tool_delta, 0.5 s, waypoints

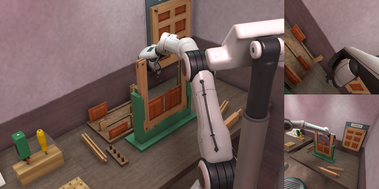R 6 890 1551, 14 93 32, -76 -10 64, 36, tips 21 38 176, 33 95 178, 8 95 178, -14 57 94, -31 55 85. Base. Camera 1133, -3 55 83, 100 5 0

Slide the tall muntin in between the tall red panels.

R540618576469535526501t501499500m500500500r500500500l501501499 B500500500
